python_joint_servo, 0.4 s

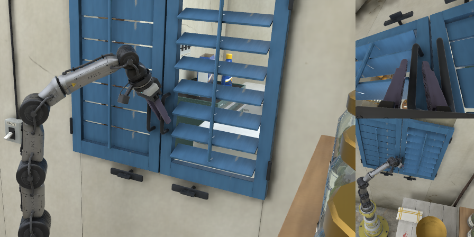R joints 53 0 -4 68 14 84 -24, 283 -275 1341, 50 -25 -83, 44 90 0, 27. Camera -822 -820 1740, 87 39 -31, 42 -90 5
arm.servo_j([0.919, 0.007, -0.066, 1.195, 0.247, 1.464, -0.417])
arm.gripper.move(0.027)

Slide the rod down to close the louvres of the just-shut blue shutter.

arm.servo_j([1.040, -0.077, -0.042, 1.300, 0.247, 1.407, -0.460])
arm.gripper.move(0.031)
